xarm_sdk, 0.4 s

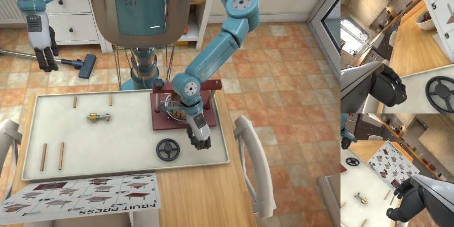R 423 -269 289, 0 0 -100, 100 0 0, 39, tips 15 20 124, 22 74 126, 4 73 125. L 625 155 83, 1 0 -100, -85 -53 -1, 26, tips 15 -26 124, 21 -67 125, 4 -68 125. Base. Camera 932 -12 860, -47 10 -88, 10 99 6
right.set_servo_cartesian([422.9, -268.8, 289.1, -179.9, 0.0, 89.8])
right.set_gripper_position(343)
right.move_thumb(15.3, 20.0, 124.0)
right.move_index(21.5, 74.0, 125.6)
right.move_middle(4.4, 73.5, 125.2)
left.set_servo_cartesian([625.2, 154.6, 82.8, -179.6, 0.0, -58.0])
left.set_gripper_position(233)
left.move_thumb(15.4, -25.9, 124.0)
left.move_index(21.4, -66.8, 124.9)
left.move_middle(4.1, -67.6, 125.4)
base.move(0.0, 0.0, 0.0)

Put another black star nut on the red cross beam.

right.set_servo_cartesian([422.5, -269.1, 289.2, -180.0, 0.0, 89.6])
right.set_gripper_position(346)
right.move_thumb(15.3, 19.5, 124.0)
right.move_index(21.5, 74.2, 125.6)
right.move_middle(4.5, 73.4, 125.2)
left.set_servo_cartesian([564.5, 186.6, 172.7, -179.8, 0.1, -26.9])
left.set_gripper_position(101)
left.move_thumb(17.5, -48.0, 117.2)
left.move_index(20.1, -53.7, 121.0)
left.move_middle(4.7, -57.5, 121.6)
